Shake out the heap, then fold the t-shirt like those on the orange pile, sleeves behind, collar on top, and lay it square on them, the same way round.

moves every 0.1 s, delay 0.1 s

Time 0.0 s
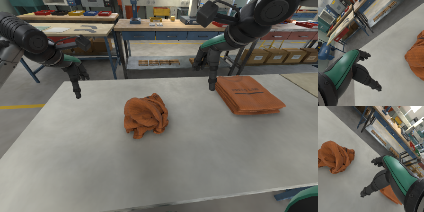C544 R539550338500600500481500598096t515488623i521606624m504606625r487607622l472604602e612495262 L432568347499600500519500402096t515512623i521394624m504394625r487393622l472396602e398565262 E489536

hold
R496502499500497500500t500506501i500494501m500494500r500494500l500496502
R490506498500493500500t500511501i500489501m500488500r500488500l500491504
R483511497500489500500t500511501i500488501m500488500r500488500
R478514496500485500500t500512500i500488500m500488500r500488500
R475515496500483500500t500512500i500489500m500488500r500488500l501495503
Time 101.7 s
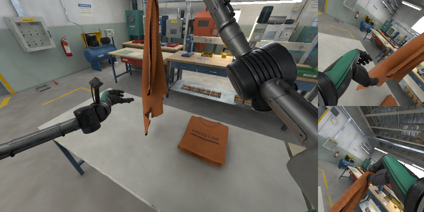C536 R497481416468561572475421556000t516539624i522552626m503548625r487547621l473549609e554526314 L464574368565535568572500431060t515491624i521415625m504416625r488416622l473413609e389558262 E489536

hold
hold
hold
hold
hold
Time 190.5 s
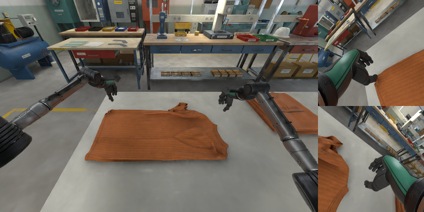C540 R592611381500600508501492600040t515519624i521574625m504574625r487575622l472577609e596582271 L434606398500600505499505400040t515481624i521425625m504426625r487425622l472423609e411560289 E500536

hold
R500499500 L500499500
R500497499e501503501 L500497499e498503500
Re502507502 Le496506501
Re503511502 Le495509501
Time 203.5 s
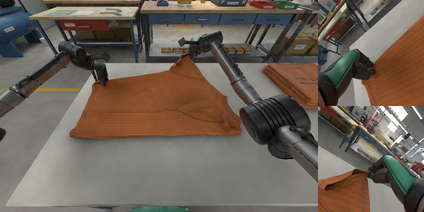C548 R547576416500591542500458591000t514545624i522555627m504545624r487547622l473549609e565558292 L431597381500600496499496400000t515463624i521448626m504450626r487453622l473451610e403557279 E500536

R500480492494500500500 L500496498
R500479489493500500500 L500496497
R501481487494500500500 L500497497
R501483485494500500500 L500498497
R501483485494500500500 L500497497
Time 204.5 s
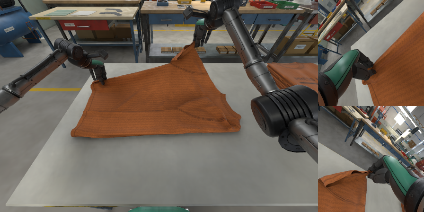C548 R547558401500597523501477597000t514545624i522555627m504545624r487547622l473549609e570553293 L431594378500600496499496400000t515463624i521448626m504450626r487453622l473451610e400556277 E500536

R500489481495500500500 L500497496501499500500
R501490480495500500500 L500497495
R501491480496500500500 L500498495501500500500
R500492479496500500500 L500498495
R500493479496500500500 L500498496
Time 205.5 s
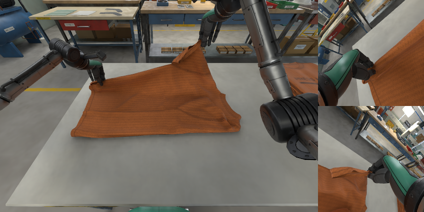C548 R547550379500600510500490600000t514545624i522555627m504545624r487547622l473549609e577557290 L431592374500600499500499400000t515463624i521448626m504450626r487453622l473451610e396556273 E500536

R500499487 L500498497
R500499494
R500499498499500500500
hold
hold
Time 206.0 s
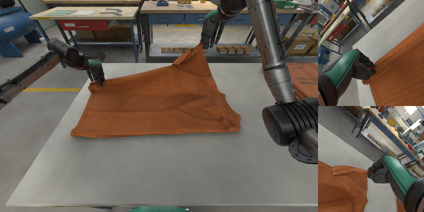C548 R547550375500600507501493600000t514545624i522555627m504545624r487547622l473549609e577558290 L431592373500600499500499400000t515463624i521448626m504450626r487453622l473451610e396556272 E500536

L500500500501500500500
hold
R500499499
hold
hold
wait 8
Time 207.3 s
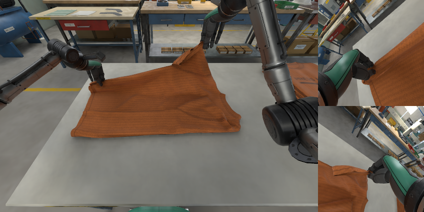C548 R547550375500600507500493600000t514545624i522556627m504545624r487547622l473549609e577558290 L431592373500600500500500400000t515463624i521448626m504450626r487453622l473451610e396557272 E500536

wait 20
R501501494501500500500 L500499498
R501503488 L500499497
R501505482502500501500 L500500496501500500500
R501506479503500501500 L500500496
R501508477504500500500 L500500496502500500500
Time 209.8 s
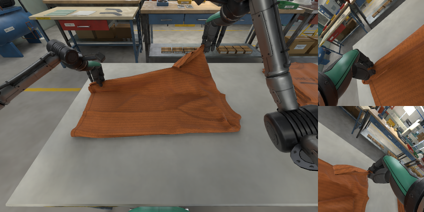C548 R547552368500599511500489599000t514545624i522555627m504545624r487547622l473549609e581564286 L431592372500600501500501400000t515463624i521448626m504450626r487453622l473451610e394557271 E500536

R501509478503500500500 L500499496
R502510478503500500500 L500500496501500500500
R502510479503500500500e514515484 L500500496501500500500
R501512479503500500500 L500501496502500500500
R501512480503500500500 L500500496
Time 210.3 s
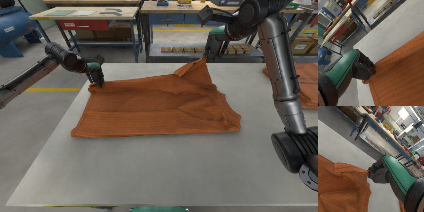C548 R547557357500598518501482598000t514545624i522555627m504545624r487547622l473549609e587573277 L431592370500600504500504400000t515463624i521448626m504450626r487453622l473451610e392557269 E500536

R501513480503500500500 L500500496502500500500
R502514481504500500500 L500501495502500500500
R502515482504500500500 L499502495502500500500
R501516483503500500500 L499501496502500500500
R501517483503500500500 L500501496502500500500
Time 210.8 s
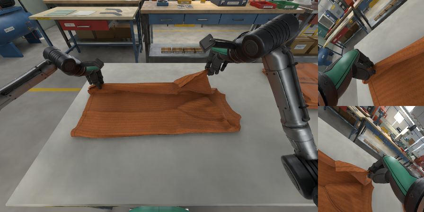C548 R548565348500597525501475597000t514545624i522555627m504545624r487547622l473549609e593581267 L431593368500600507500507400000t515463624i521448626m504450627r487453622l473451610e390557266 E500536

R501517484503500500500 L501502496502500500500
R501518485503500500500 L500502496502500500500
R501518486503500500500 L500501496502500500500e495497494
R501519486503500500500 L500502496503500500500
R501519486504500500500 L500502495503500500500
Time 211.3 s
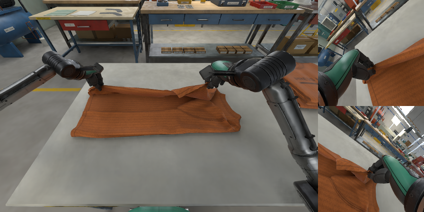C548 R549575340500595530501470595000t514545624i522555627m504545624r487547622l473549609e597587253 L431594366500599512500512401000t515463624i521448626m504450627r487453622l473451610e388557263 E500536

R501520487504500500500 L500503495502500500500
R501519488503500500500 L500502496502500500500
R501520488503500500500 L500503496503500500500
R500520488503500500500 L499503496503500500500
R500520488503500500500 L500504495503500500500
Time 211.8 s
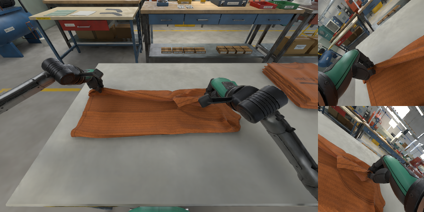C548 R549586334500593537501463593000t514545624i522555627m504545624r487547622l473549609e601590238 L431596364500599516499516401000t515463624i521448626m504450627r487453622l473451610e386557259 E500536

R500520490503500500500 L500504496503500500500
R500517492503500500500e505499480 L500504496503500500500
R499512495 L500503497
R499507497
R500503499500500500500
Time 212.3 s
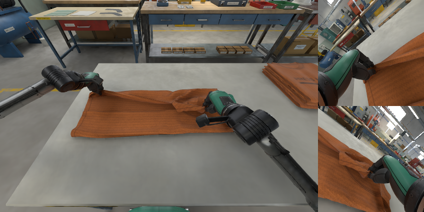C548 R549593330500592540500460592000t514546624i522555627m504545624r487547622l473549609e603591229 L431598363500598520499520402000t515463624i521448626m504450627r487453622l473451610e385558257 E500536

hold
hold
hold
R500494504 L500499502
R500487509498500500500 L500498504
R500482513497500500500 L500497506498499500500
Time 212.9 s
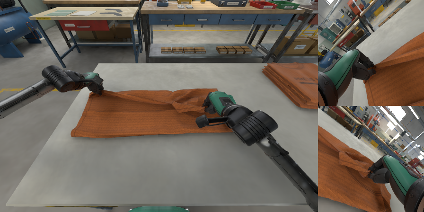C548 R549592331500592540500460592000t514546624i522555627m504545624r487547622l473549609e602591233 L431598363500598520499520402000t515463624i521448626m504450627r487453622l473451610e385558258 E500536

R500479515496500500500 L500496507
R500478517496500500500 L500496508498500500500
R500477518496500500500 L499497508498500500500
R500478519496500500500 L500496508497500500500
R500479520496500500500 L500496508
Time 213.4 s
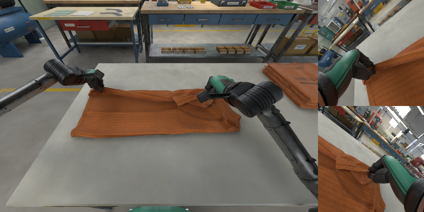C548 R549581340500594533501467594000t514546624i522555627m504545624r487547622l473549609e598588250 L431596367500599516500516401000t515463624i521448626m504450627r487453622l473451610e388558262 E500536

R500480521496500500500 L500498508498500500500
R500482522496500500500 L500498508497500500500
R500483523496500500500 L500498509497500500500
R500485524495500500500 L500499509497500500500
R500487525495500500500 L500499508498500500500
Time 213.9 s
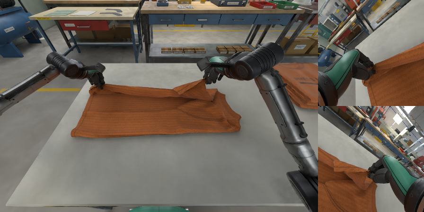C548 R549571351500597525501475597000t514546624i522556627m504545624r487547622l473549609e592582266 L431595371500599511500511401000t515463624i521448626m504450627r487453622l473451610e392558267 E500536

R500489526496500500500 L500499508498500500500
R500490527497500500500 L500499508498500500500
R500491527497500500500 L500500507497500500500
R500492527496500500500 L500501507497500500500
R500492527496500500500 L500500507498500500500
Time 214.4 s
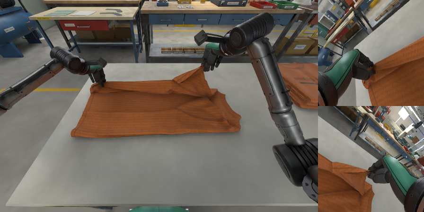C548 R549566365500599517500483599000t514546624i522556627m504545624r487547622l473549609e586574278 L431595375500600506500506400000t515463624i521448626m504450627r487453622l473451610e395558272 E500536

R500492528496500500500 L500500507498500500500
R500494528496500500500 L500501507497500500500
R500497528496500500500 L500502508497500500500
R500501527496500500500 L500503508497500500500
R500508525497500500500 L500505508497500500500
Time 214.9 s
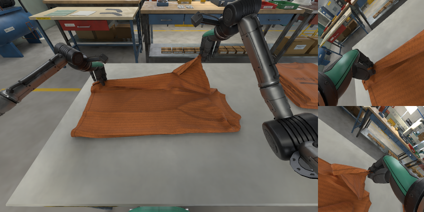C548 R549564380500600508500492600000t514546624i522556627m504545624r487547622l473549609e578563287 L431596379500600501500501400000t515463624i521448626m504450627r487453622l473451610e400558276 E500536

R500515521 L500506507
R500520513 L500506505499500501500
R500520504 L500505502
R501514490503501500500 L501501499501500500500
R501507478504501500500 L500498496503499500500
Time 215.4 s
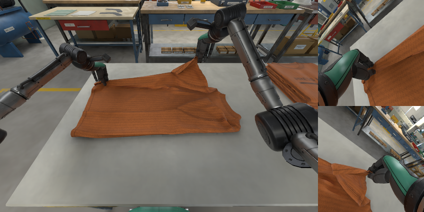C548 R549572386500600506500494600000t514546624i522556627m504545624r487547622l473549609e576565287 L431599382500600498500498400000t515463624i521448626m504450627r487453622l473451610e403558278 E500536

R501503472504500500500 L500496494503499500500
R500502470504500500500 L500497493502500500500
R500504470503500500500 L499498494502500500500
R500505471503500500500e517516480 L500499494503500500500
R501508473504500500500 L500499494503500500500
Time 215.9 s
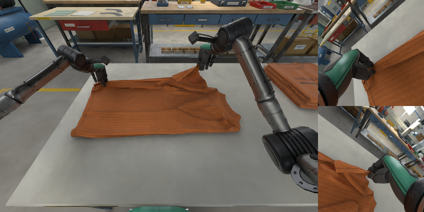C548 R549575372500599514501486599000t514546624i522556627m504545624r487547622l473549609e585576277 L431598379500600503500503400000t515463624i521448626m504450627r487453622l473451610e399559274 E500536

R501511474504500500500 L500498493503500500500
R501514475504500500500 L500499493503500500500
R500516476504500500500 L500500493504500499500
R500518477504500500500 L500500493504500499500
R500518478505500500500 L499500493504500500500e491498491
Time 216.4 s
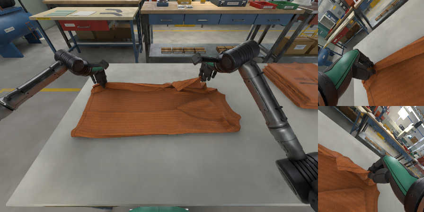C548 R549582360500598522501478598000t514546624i522556627m504545624r487547622l473549609e592584263 L431598376500600510500510400000t515463624i521448626m504450627r487453622l473451610e395560270 E500536

R500517477505500500500 L500499494504500500500
R500517477505500500500 L500500494504500500500
R500518477504500500500 L500501493504500500500
R500517478504500500500 L500501493504500500500
R500514482504500500500 L500502494504500500500
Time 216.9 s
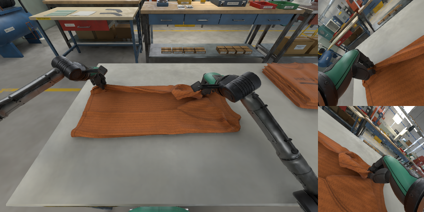C548 R549591348500595531500469595000t514546624i522556627m504545624r487547622l473549609e597590248 L431598373500599517500517401000t515463624i521448626m504450627r487453622l473451610e391560265 E500536

R500510487503500500500 L500502496503500500500
R500505494502500500500 L500501497502500500500
R500502498
R500500500 L500500500
hold
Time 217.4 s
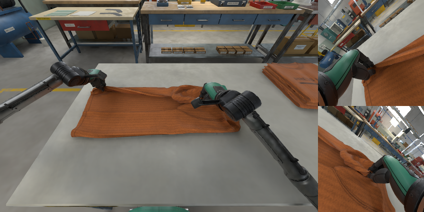C548 R549595344500594535501465594000t514546624i522556627m504545624r487547622l473549609e599591242 L431599371500598521500521402000t515463624i521448626m504450627r487453622l473451610e389560263 E500536

hold
hold
R502500497
R504501494 L499500499
R507501491 L499501498501500500500
R508501489499500500500 L500501497
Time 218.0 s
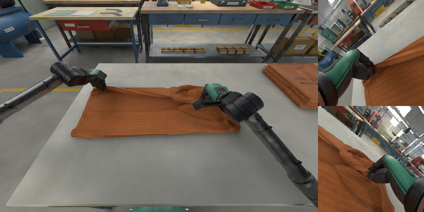C548 R551595342500594535501465594000t514546624i522556627m504545624r487547622l473549609e600591240 L431599371500598522500522402000t515463624i521448626m504450627r487453622l473451610e389560262 E500536

R509502488e512494488 L500500497501500500500
R508502488 L500500498501500500500
R509502488 L500501498501501500500
R508502488 L500501498501501500500
R507501491 L499500498501500500500
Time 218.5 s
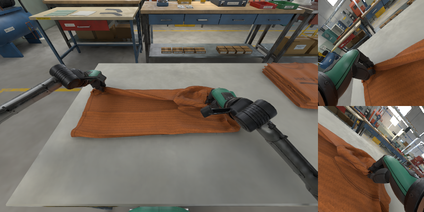C548 R555596335500594534501466594000t514546624i522556627m504545624r487547622l473549609e606588232 L431599370500597523499523403000t515463624i521448626m504450627r487453622l473451610e388560261 E500536

R505501493
L500500499
hold
R500499500500499500500
hold
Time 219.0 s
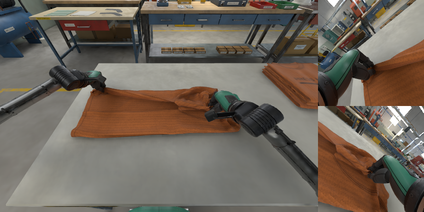C548 R556596333500594534500466594000t514546624i522556627m504545624r487547622l473549609e607587230 L431599370500597524500524403000t515463624i521448626m504450627r487453622l473451610e388560261 E500536

hold
hold
R498493502499500500500 L499499501
R496486504 L499497502499500501500
R493479507498500500500 L500496503498500501500
R492475509498500500500 L500496503497500500500
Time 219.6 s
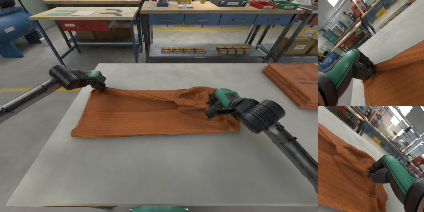C548 R555593335500594533500467594000t514546624i522556627m504545624r487547622l473549609e606587236 L431599370500597523499523403000t515463624i521448626m504450627r487453622l473451610e388560262 E500536

R491473511497500500500 L500496503496500500500
R491474511497500500500 L500495503497500500500
R492475513498500500500 L501496504497500500500
R492475514498500500500 L500496504497500500500
R493476516497500500500 L500496504496500500500
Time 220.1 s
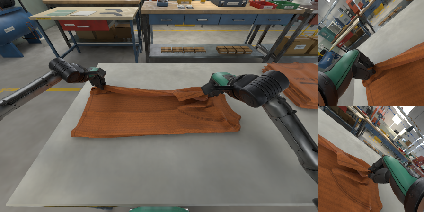C548 R551579341500596529500471596000t514546624i522556627m504545624r487547622l473549609e600585253 L431597372500599517500517401000t515463624i521448626m504450627r487453622l473451610e391559265 E500536

R494477518497500500500 L500497505496500500500
R495478520497500501500 L500498506496500500500
R496479522497500501500 L500499505497500500500
R498481523497500500500 L500499505497500500500
R498483524497500500500 L500499506497500500500
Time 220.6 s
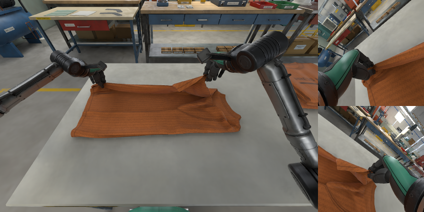C548 R548568351500597522500478597000t514546624i522556627m504545624r487547622l473549609e593579269 L431596374500599511499511401000t515463624i521448626m504450627r487453622l473451610e394559269 E500536

R498484526497500500500 L501500506497500500500
R499485527497500500500 L500500506
R499487527498500500500 L500500506498500500500
R499488527498500500500 L500500505497500500500
R499489527498500500500 L500500505
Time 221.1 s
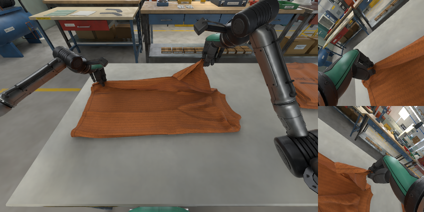C548 R547560365500599516500484599000t514546624i522556627m504545624r487547622l473549609e586569281 L431596378500600506499506400000t515463624i521448626m504450627r487453622l473451610e397558273 E500536

R499490528497500500500 L500500506498500500500
R499492529497500500500 L500500506497500501500
R499494530497500500500 L501500506497500500500
R500499529 L500501505498500500500
R500504528500501500500 L500502505498500500500
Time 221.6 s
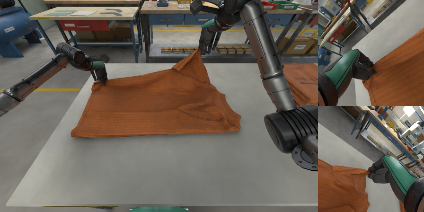C548 R547556380500600510500490600000t514546624i522556627m504545624r487547622l473549609e577558289 L431596380500600501500501400000t515463624i521448626m504450627r487453622l473451610e401557277 E500536

R500510527 L500504504
R500514525 L500504504499500500500
R500519522 L500505504499500500500
R500522518 L500505503
R501520513 L500504501499500500500
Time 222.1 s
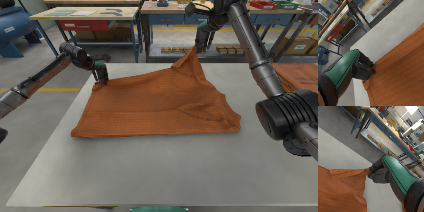C548 R547563393500600509501491600000t514546624i522556627m504545624r487547622l473549609e571555292 L431599383500600498499498400000t515463624i521448626m504450627r487453622l473451610e404558279 E500536

R500515508 L500502500
R500508503 L500500500
hold
R501500500
hold
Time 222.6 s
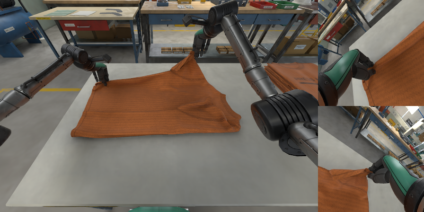C548 R547568396500599510501490599000t514546624i522556627m504545624r487547622l473549609e570555292 L431600383500600497499497400000t515463624i521448626m504450627r487453622l473451610e404558280 E500536

hold
hold
hold
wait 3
R500499494
R499499488501500500500 L500499499
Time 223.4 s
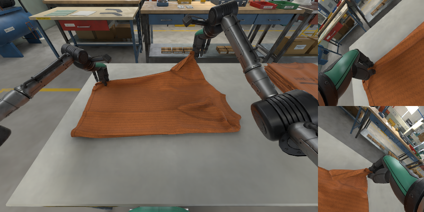C548 R547568396500599510501490599000t514546624i522556627m504545624r487547622l473549609e571556292 L431600383500600497499497400000t515463624i521448626m504450627r487453622l473451610e404558280 E500536

R498499482502500500500 L501498498
R497499479502500501500 L501497498
R497499477502499501500 L500497497501500500500
R496500477502499500500 L500497497
R496500478e513512490 L500498497501500500500
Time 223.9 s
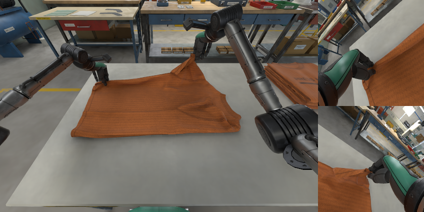C548 R545568386500599514500486599000t514546624i522556627m504545624r487547622l473549609e577566286 L431599382500600498499498400000t515463624i521448626m504450627r487453622l473451610e403558279 E500536

R497499478501500500500 L500498497
R497499478502500500500 L500499497501499500500
R497500477502500500500 L500498497
R497501477502500500500 L500499497501500500500
R498502477502500500500 L500499497502500500500
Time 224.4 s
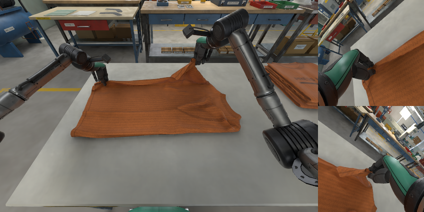C548 R544568375500598518500482598000t514546624i522556627m504545624r487547622l473549609e583572280 L431598381500600500500500400000t515463624i521448626m504450627r487453622l473451610e401558277 E500536

R498504478503500500500 L500499496502500500500
R498506479503500500500 L500498496502500500500
R497508479503500500500 L500499496
R498509479503500500500 L500499496502500500500
R498509480503500500500 L500499496
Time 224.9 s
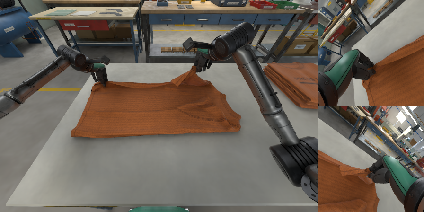C548 R542571363500597524500476597000t514546624i522556627m504545624r487547622l473549609e588579272 L431598379500600503500503400000t515463624i521448626m504450627r487453622l473451610e399559275 E500536

R498510480503500500500 L500499496502500500500e494497495
R498511480504500500500 L500499496502500500500
R498511480504500500500 L500499496502500500500
R498511480503500500500 L500500496502500500500
R499511481503500500500 L500500496502500500500
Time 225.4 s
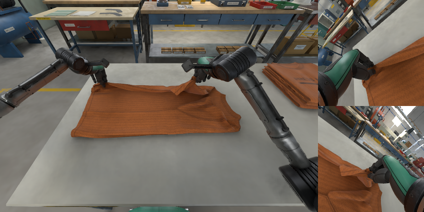C548 R541577353500595531500469595000t514546624i522556627m504545624r487547622l473549609e593585262 L431598377500600507500507400000t515463624i521448626m504450627r487453622l473451610e396558272 E500536

R499512481503500500500 L500500495502500500500
R499513481504500500500 L500500495502500500500
R499513482504500500500 L500500495503500500500
R499513482503500500500 L500500495503500500500
R499514482503500500500e511503478 L500501495503500500500
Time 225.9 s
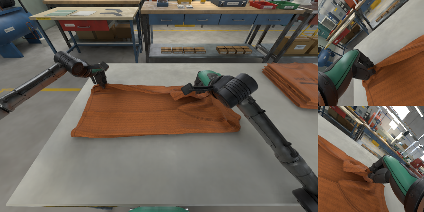C548 R541584344500593538500462593000t514546624i522556627m504545624r487547622l473549609e597589250 L431598375499599511500511401000t515463624i521448626m504450627r487453622l473451610e393559269 E500536

R499514482504500500500 L500501495503500499500
R500514482503500500500 L500501494504500500500
R500513483502500500500 L499501494504500500500
R500511487502500500500 L500501494504500500500i498526486
R500508491 L500501496503500500500
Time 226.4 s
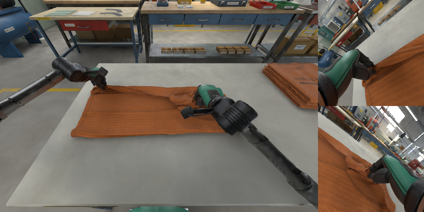C548 R540591335500590543500457590000t514546624i522556627m504545624r487547622l473549609e602590239 L431598373500598518500518402000t515463624i521448626m504450627r487453622l473451610e390560264 E500536

R500504495 L500501498502500500500
hold
hold
hold
hold
hold
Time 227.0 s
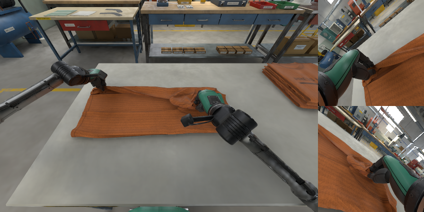C548 R540593333500590543500457590000t514546624i522556627m504545624r487547622l473549609e602590238 L431599372500598520500520402000t515463624i521448626m504450627r487453622l473451610e390560263 E500536

hold
R501501498498500500500t507540474 L500500499498500500500t507456474
R502502497494500500500t505529483i497479490m501498497r499506501l498505501 L500500498495500500500t504467483i499516492m501508494r500494501l498495501
R502501497492500500500t502500497i499499497m500510500r500514501l498514501 L500500497494500500500t501493496i500493500m500491498r499486501l498484501
R502501497492500500500t501477501i498515499m499523502r499522500l499526500 L500500497494500500500t500515500i500482500m500482499r500477501l500476500
R502502496492500500500t500471501i498519499m500523502r500523500l501521499 L500500498493500500500t500521501i500480500m499478500r500479499l501477499
R502501496492500500500t500468501i498519498m500520501r501514499 L500499498493501500500t499524502i500482499m500483500r501487499l502486499
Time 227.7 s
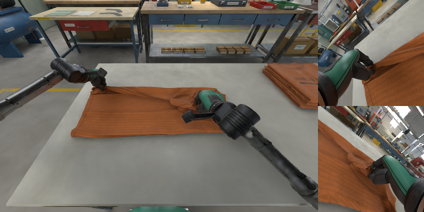C548 R541594331500594533500467594009t515537623i522563626m504559625r487564623l471568610e602589241 L431599370500599512500512401013t515466623i521437626m504437625r487436623l471433610e391559266 E500536

R502501497492500500500t500487500i499508499m500512500r501507499l501505499 L501499498494501500500t500511500i500492499m500492499r501493499l501494499
R502501497492500500500t500498501i499501500m500506500 L500500497494500500500t500502500i500498500
R502502497493500500500t500503501i500498501m500502500 L500500497494500500500i500501500
R502502497493500500500 L500499498494500500500
R502502496492500500500 L500499498494500500500
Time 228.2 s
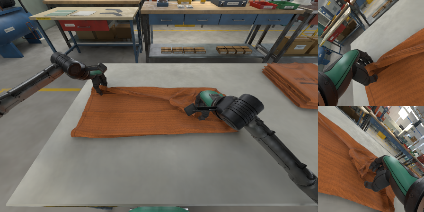C548 R542595329500598520500480598041t515518625i521575626m504575625r488575622l472577609e601589244 L431599369500600500499500400041t515481624i521425625m504425625r488425622l472423609e393558269 E500536

R501501496492500500500 L500500497494500500500
R501502493493500500500 L500501493495500500500
R502502490493500500500 L500501487496500500500
R503502487492499500500e504496502 L500501481496500500500
R503501485491499500500 L500501478496500500500
